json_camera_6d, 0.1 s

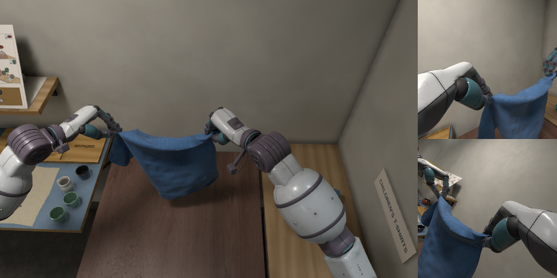R 8 -22 1005, -35 19 92, -43 -90 2, 0, tips 20 43 154, 29 63 155, 7 59 153. L -300 -25 1019, 58 31 75, -18 95 -26, 0, tips 19 -51 153, 29 -65 155, 5 -57 153. Base. Camera 1218, -2 -66 -75
{"right": {"position": [0.008, -0.022, 1.005], "rotation": [-0.832, 0.382, -0.402, -0.426, -0.904, 0.023], "gripper": 0.000, "thumb": [0.020, 0.043, 0.154], "index": [0.029, 0.063, 0.155], "middle": [0.007, 0.059, 0.153]}, "left": {"position": [-0.300, -0.025, 1.019], "rotation": [0.792, -0.017, -0.610, -0.179, 0.949, -0.258], "gripper": 0.000, "thumb": [0.019, -0.051, 0.153], "index": [0.029, -0.065, 0.155], "middle": [0.005, -0.057, 0.153]}, "base": [0.000, 0.000, 0.000]}

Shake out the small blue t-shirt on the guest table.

{"right": {"position": [0.008, -0.021, 1.006], "rotation": [-0.832, 0.382, -0.402, -0.427, -0.904, 0.025], "gripper": 0.000, "thumb": [0.025, 0.078, 0.139], "index": [0.028, 0.039, 0.144], "middle": [0.007, 0.051, 0.149]}, "left": {"position": [-0.301, -0.027, 1.018], "rotation": [0.795, -0.013, -0.606, -0.184, 0.948, -0.260], "gripper": 0.000, "thumb": [0.026, -0.084, 0.137], "index": [0.029, -0.040, 0.144], "middle": [0.007, -0.050, 0.148]}, "base": [0.000, 0.000, 0.000]}
